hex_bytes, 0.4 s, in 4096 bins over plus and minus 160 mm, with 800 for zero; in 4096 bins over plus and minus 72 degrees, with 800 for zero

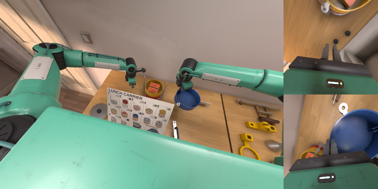R 276 532 384, 20 98 6, 28 0 -96, 3. L -73 607 473, 0 100 0, 13 0 -99, 13. Base. Camera 739, 0 84 54, 100 0 0

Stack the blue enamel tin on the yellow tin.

5C85A05847A27FD9C1FFF800800800800800800E24800800800
